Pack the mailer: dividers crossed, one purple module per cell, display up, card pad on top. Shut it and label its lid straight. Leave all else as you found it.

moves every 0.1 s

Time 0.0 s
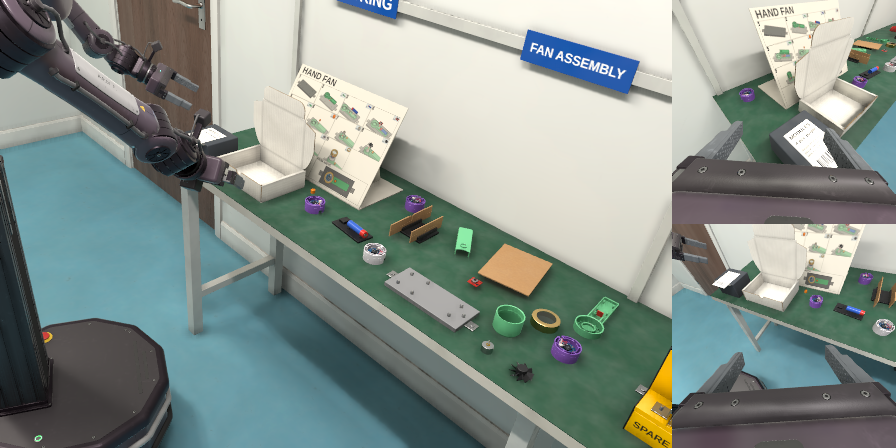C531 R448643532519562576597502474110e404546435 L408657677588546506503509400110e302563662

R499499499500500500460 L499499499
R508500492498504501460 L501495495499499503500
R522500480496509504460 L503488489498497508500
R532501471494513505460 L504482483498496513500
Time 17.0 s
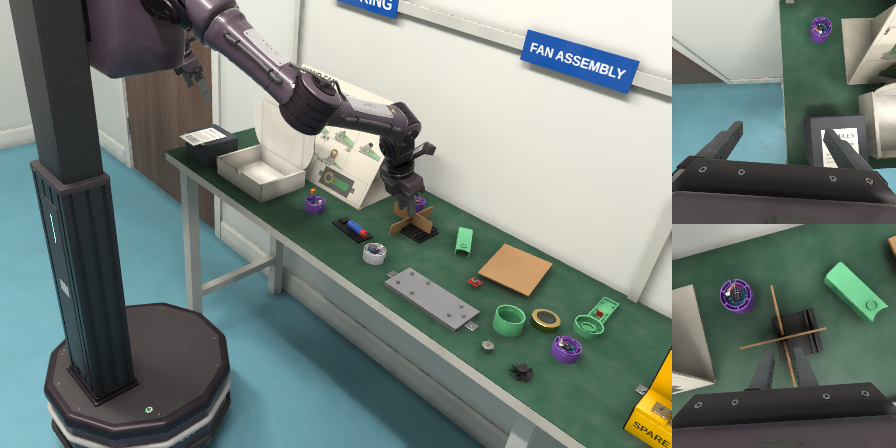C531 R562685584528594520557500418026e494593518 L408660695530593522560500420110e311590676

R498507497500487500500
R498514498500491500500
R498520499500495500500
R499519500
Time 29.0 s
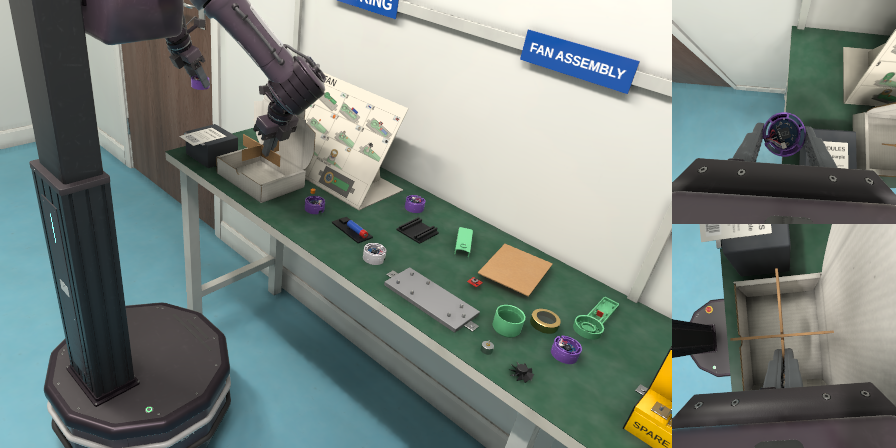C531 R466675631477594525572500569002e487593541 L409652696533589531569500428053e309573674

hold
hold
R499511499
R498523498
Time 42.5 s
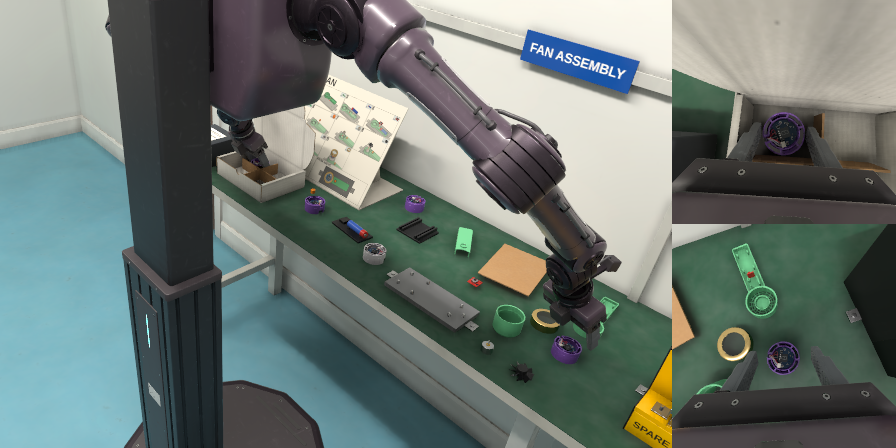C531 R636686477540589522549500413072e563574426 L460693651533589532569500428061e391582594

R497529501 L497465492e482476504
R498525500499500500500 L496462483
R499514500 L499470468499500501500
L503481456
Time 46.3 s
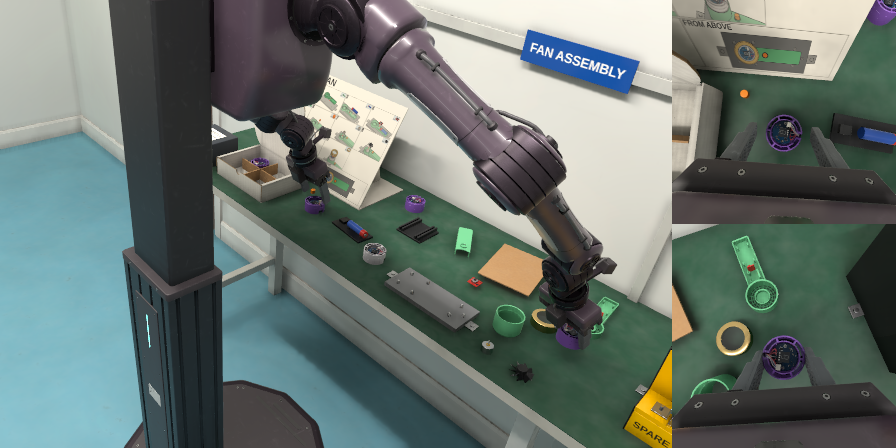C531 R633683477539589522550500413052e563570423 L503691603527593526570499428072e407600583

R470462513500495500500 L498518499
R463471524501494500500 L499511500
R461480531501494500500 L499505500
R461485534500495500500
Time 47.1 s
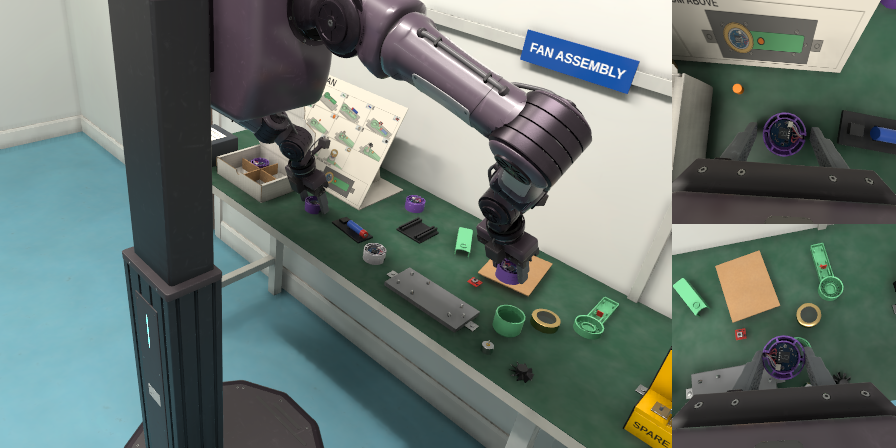C531 R601665500535589528563500422052e564559418 L503696602527593526569500428072e409601583

R461488536500495500500
R464489533500495500500
R469491528500496500500
R479493519500497500500
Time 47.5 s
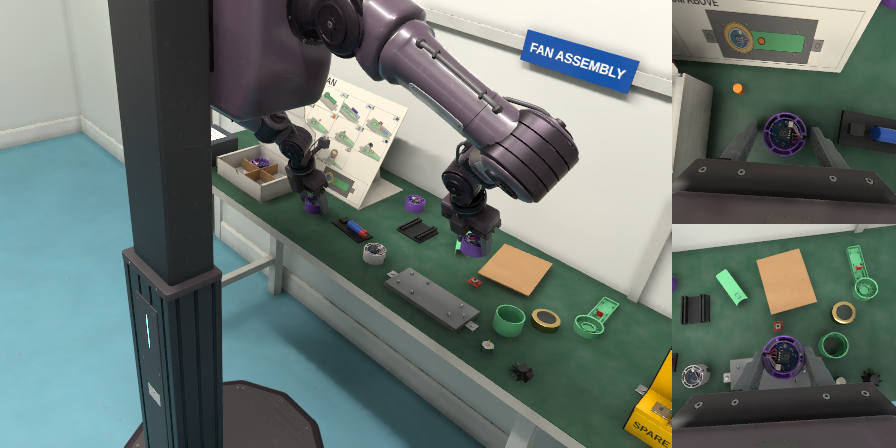C531 R585660515533589531569499427052e563567421 L502697602527593526569499428072e409601583

R491497508
hold
R499500499
hold
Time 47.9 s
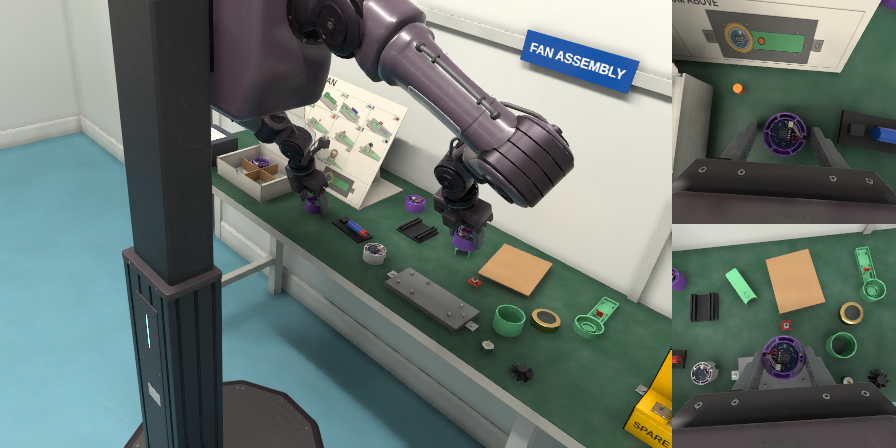C531 R583660517533589531569500428052e563568422 L502697602527593526569499428072e409601583

R499499499
L499500500500500500460
L499500500500500500460
L499499500500500500460
L499499500500500500460
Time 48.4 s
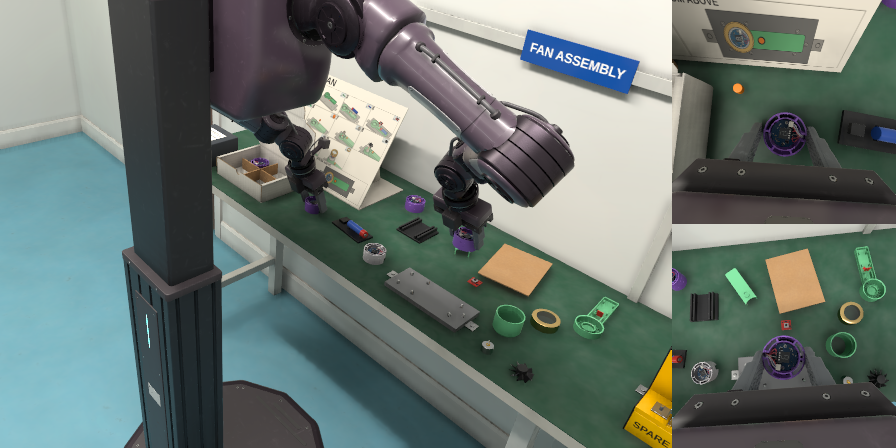C531 R583660517533589531569500428052e563568422 L502697602527593526569500428053e409601583

L499499500500500500460
L499500500500500500490
L499497500500500500490
L498485500500500500490
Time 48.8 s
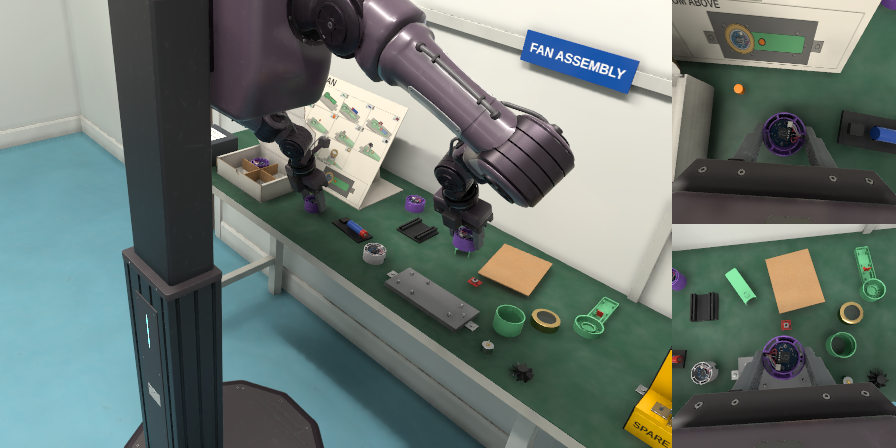C531 R583660517533589531569500428052e563568422 L502696602527593526569500428053e409601583

L495473502e488494501
L486464509e479489503
L476460516
L470461521
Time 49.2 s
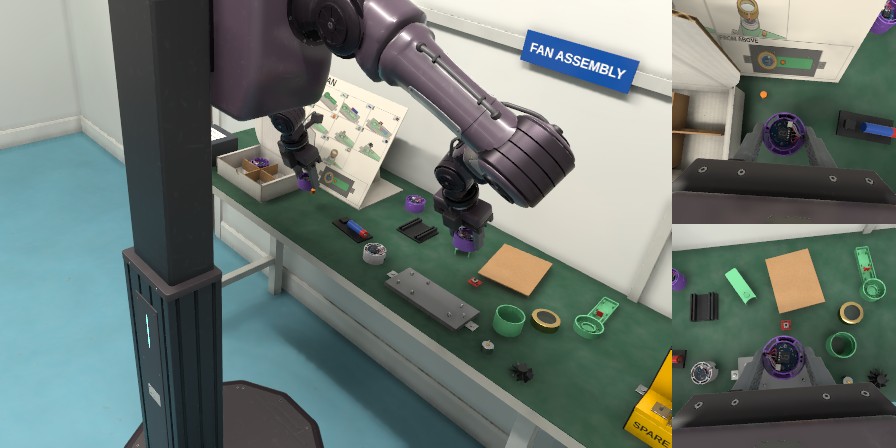C531 R583660516533589531569500428052e563568422 L495679607527593526569500428053e399596585

L466463523
L464466525
L463471526
L459481528e475460512
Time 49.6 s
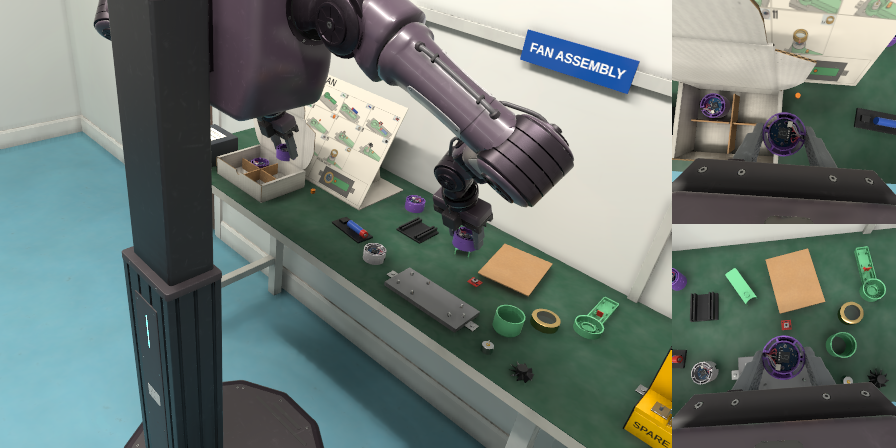C531 R583660517533589531569500428052e563568422 L479665618527593526569500428053e386581590

L457492529
L458507529
L460518529
L461525527
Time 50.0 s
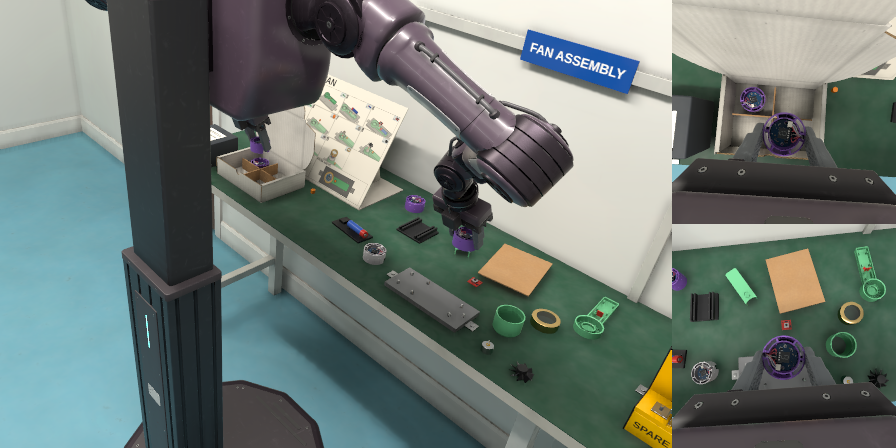C531 R582659517533589531569500428052e563568422 L460670631527593525569499428053e379565594

L463527525
L469524521
L476518515
L487509507
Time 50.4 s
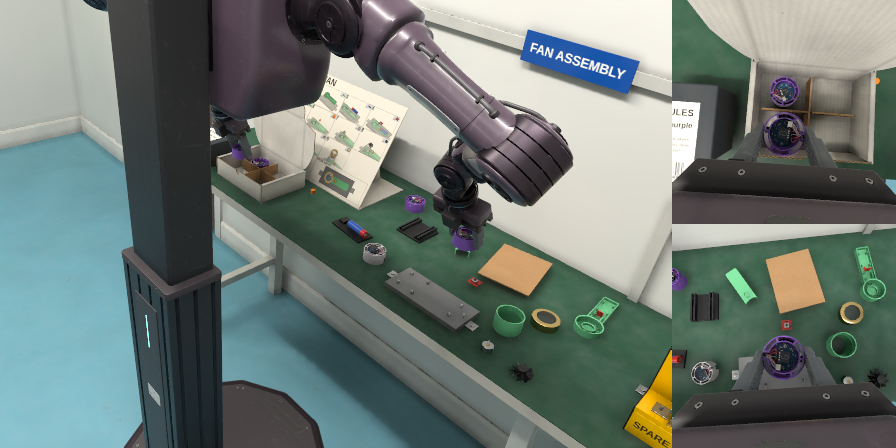C531 R582659517533589531569499428052e563568422 L447680639527593525569499428053e378565593

L496502501
hold
hold
hold
hold
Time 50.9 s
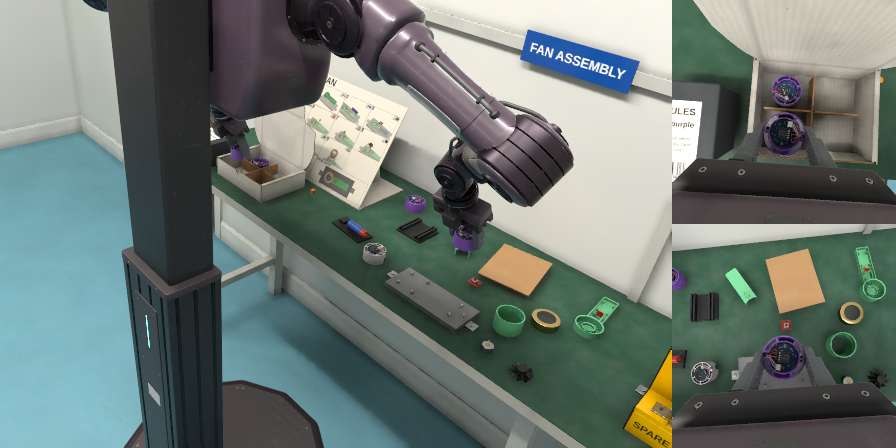C531 R582659517533589531569499428052e563568422 L447680639527593525569500428053e378565593

L500499498
hold
hold
hold
L500509499
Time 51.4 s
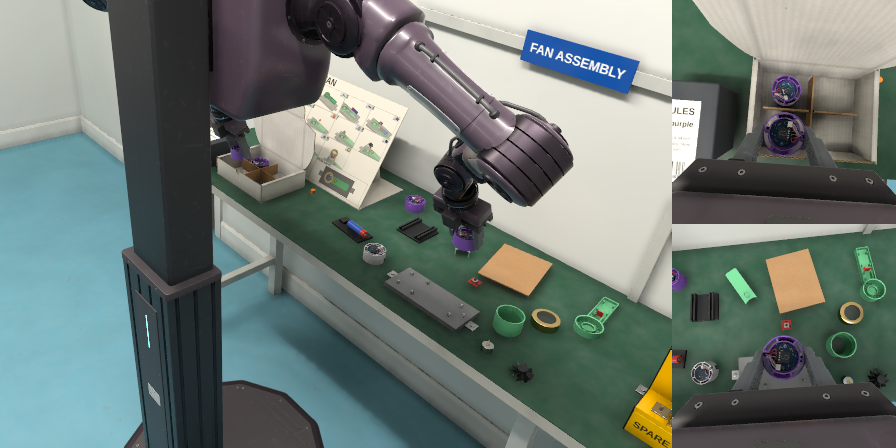C531 R582659517533589531569499428052e563568422 L447680639527593525569500428053e378565593

L500520499
L500526499
L500528499501500499500
L500524499
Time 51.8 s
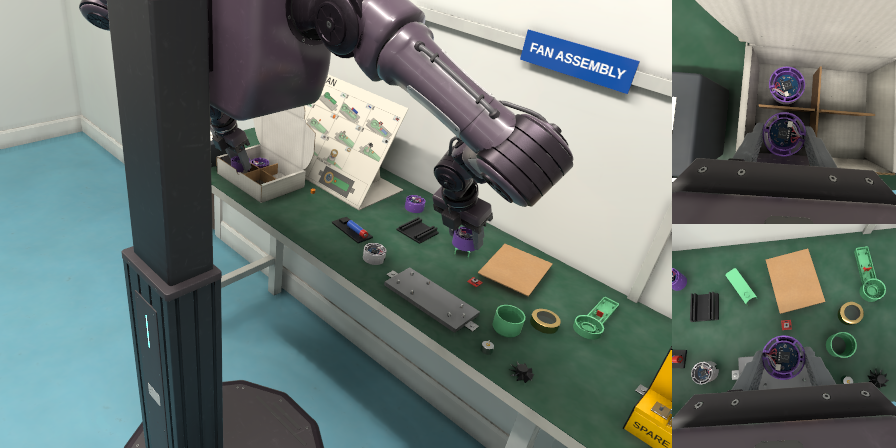C531 R582659517533589531569499428052e563568422 L448691639528593526569499428053e381575589

L500517499
L500508499
L500502498
hold
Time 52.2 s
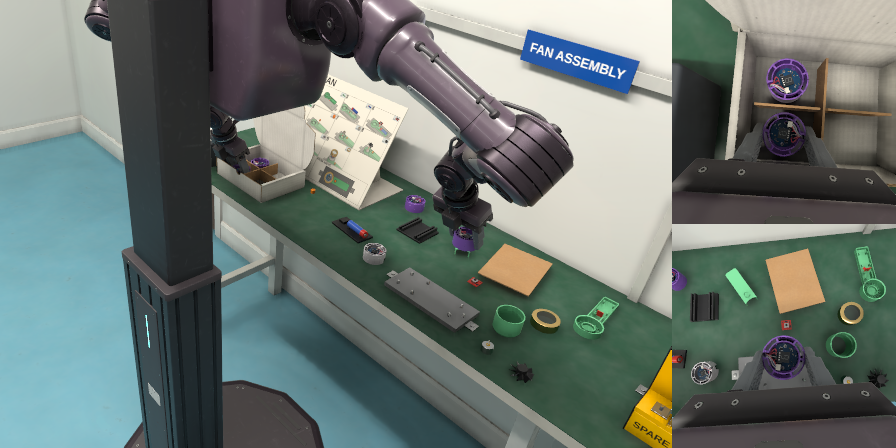C531 R582659517533589531569499428052e563568422 L448696638528592526569500428053e383579588

hold
hold
L499500499500500500510
L499500499500500500508
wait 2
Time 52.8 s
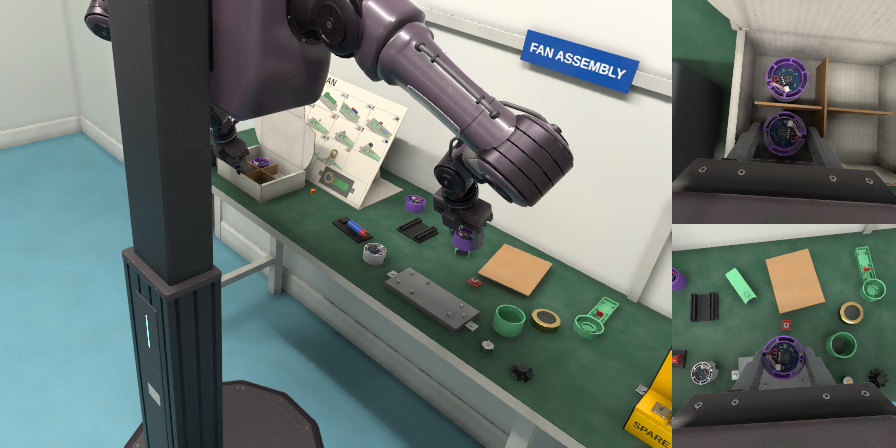C531 R582660517533589531569500428052e563568422 L448696638528593526569500428063e383579588

hold
hold
R494502501501503500500 L499491500
R484505505501507500500 L499478500
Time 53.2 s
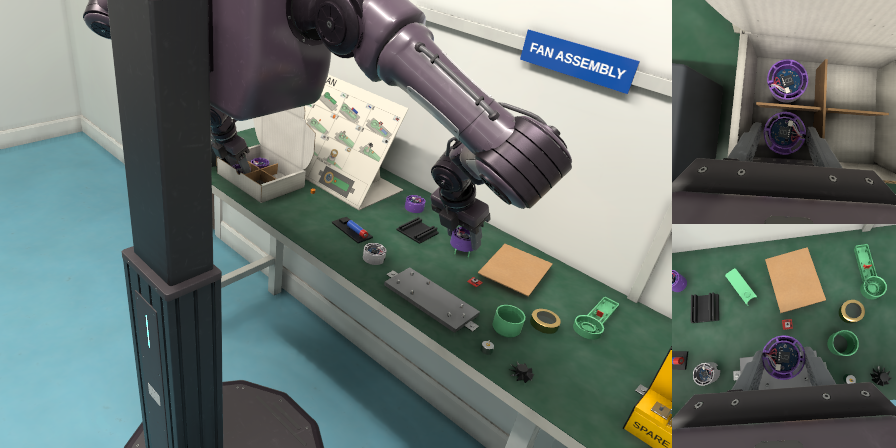C531 R581660517534589530567500426052e563569422 L448693639528592526569500428061e383578588

R474508509500511500500 L501467496e489476507
R468510512500514500500 L505459490e488469509
R466512514500516500500 L516460483500502500500
R465513514500516500500 L531468478500504500500
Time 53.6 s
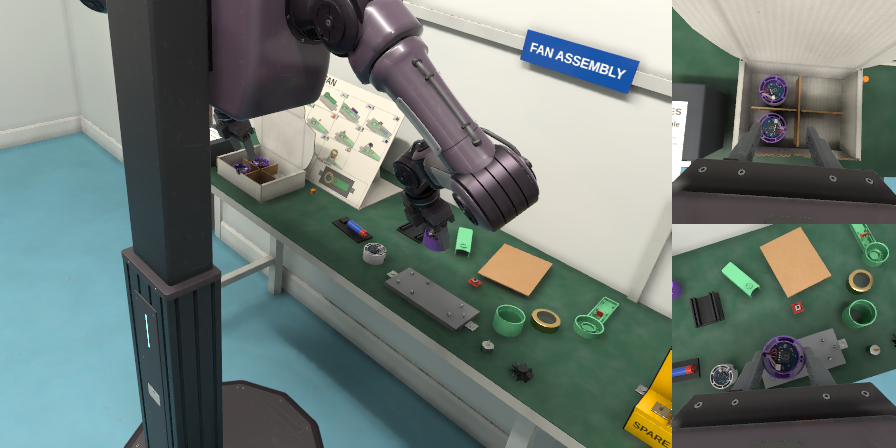C531 R566665523539589522549500413052e558581427 L453677633528592525568500426061e378565592

R465512513500516499500 L540475476500505500500
R466512512500516500500 L543476475500505500500
R468511511500514500500 L543476474500505500500
R472509510500512500500 L542476475500505500500
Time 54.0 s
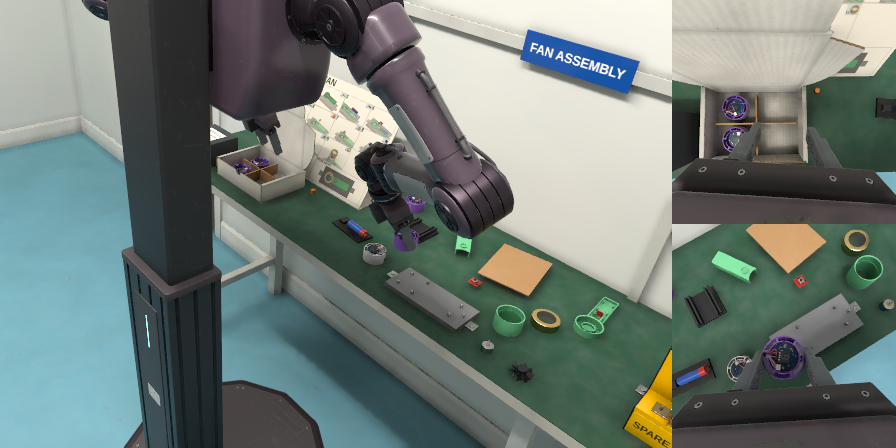C531 R552671528544589512528500404052e555592438 L472666623530592523562500421061e381570593

R482505506500508500500 L538478477500504500500
R492502502 L533481480500503500500
L523487485500502500500
L510494493
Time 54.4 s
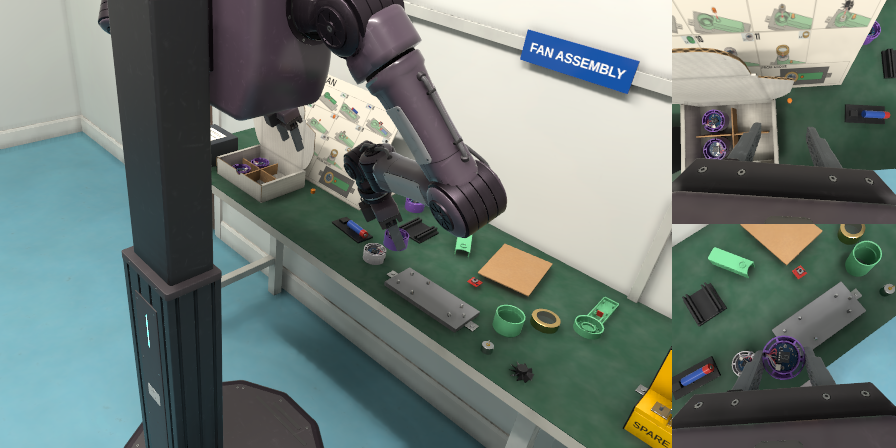C531 R548672529544589510523499403052e555595443 L485659617531592522559500419061e388579593

hold
hold
hold
hold
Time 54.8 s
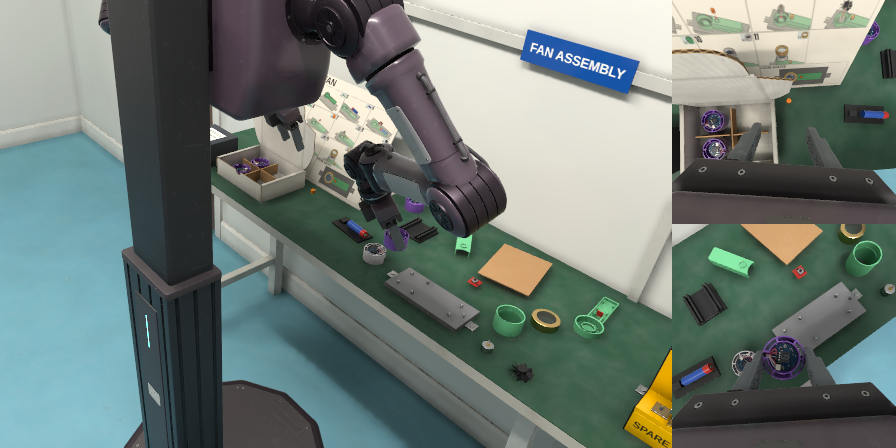C531 R548672529544589510523500403052e555595443 L485660617531592522559500419061e388579593

R500501499
hold
R500500499 L499500499
hold
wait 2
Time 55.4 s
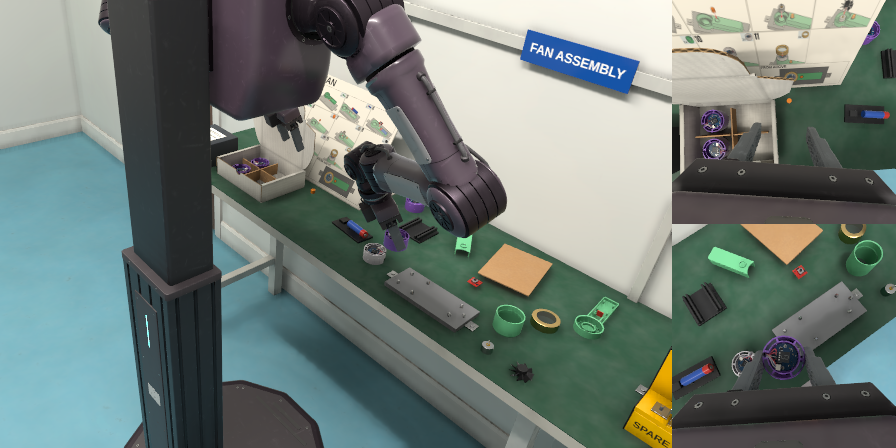C531 R548672529544589510523500403052e555595443 L485660617531592522559500419061e388579593

B499503503
B497513514
R499499499 B494526528
B490538540
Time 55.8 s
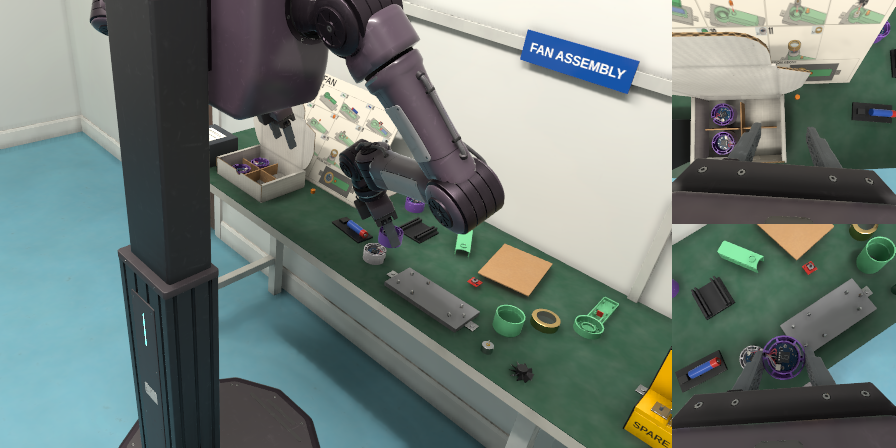C531 R546672533543589512526500403052e552595450 L479659619530593524561501421061e379579593

B488545548
B487549552
B487547550
B489541544
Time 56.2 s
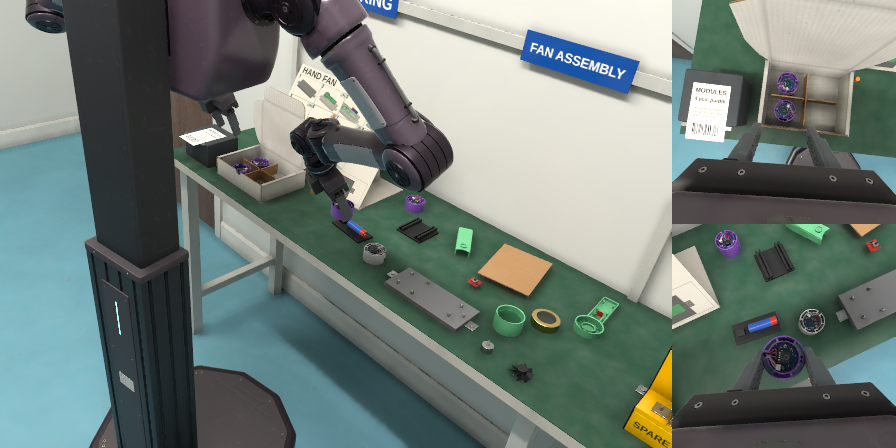C531 R519672557542589518540499408052e539595476 L440660632527593527572500431061e346579590

B492531535
B495519522
B499508510
B506507511
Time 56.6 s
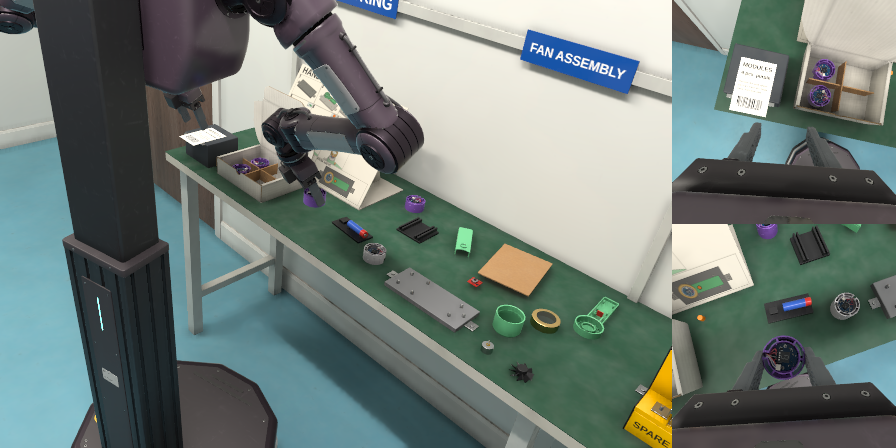C531 R502672569540589522549499413052e532594487 L417660636524592530578499438061e331580587

B517517524
B526529540
B533538551
B535542555
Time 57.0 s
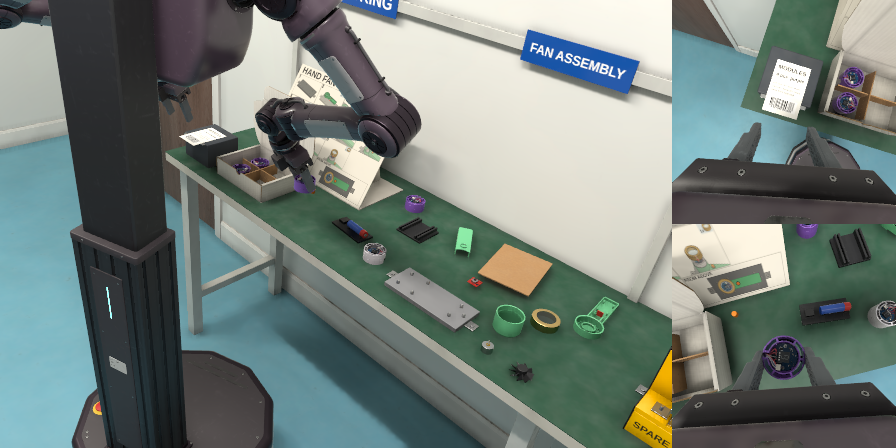C531 R492672591537589526558500419052e529595514 L400659648520592533585501447061e318579591

B534541554
B529535547
B521525534
B511513519
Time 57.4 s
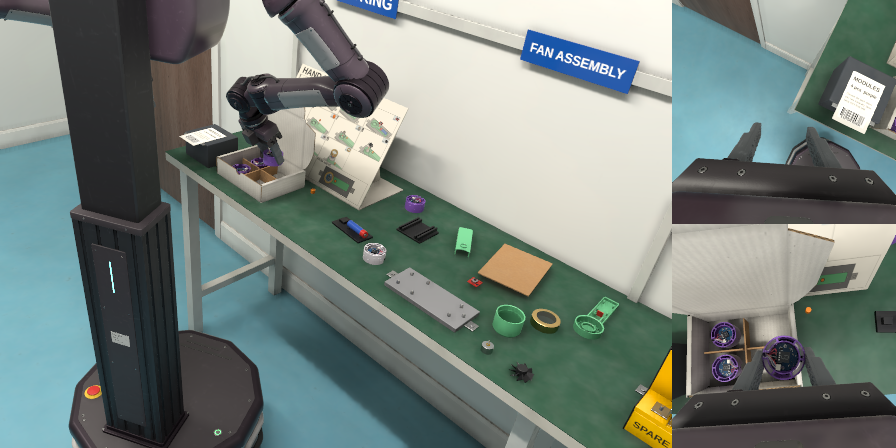C531 R471672620533589530569499428052e521594548 L372660664516593534591499460061e300579593

hold
hold
hold
hold
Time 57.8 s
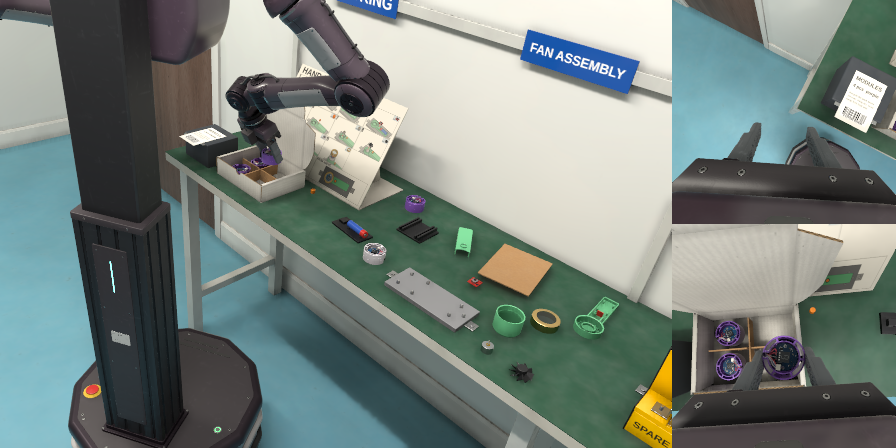C531 R471672620532589532570500428052e520594549 L372659662515592535592500460061e300579593

hold
hold
hold
hold
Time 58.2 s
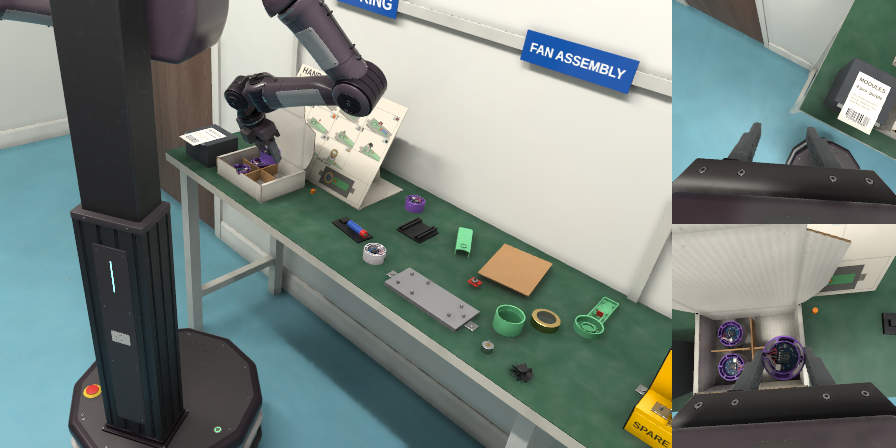C531 R470672621533589531570499428052e520595550 L371660664515593535592500461061e300579593

hold
hold
R504507510
R508515521500501500500
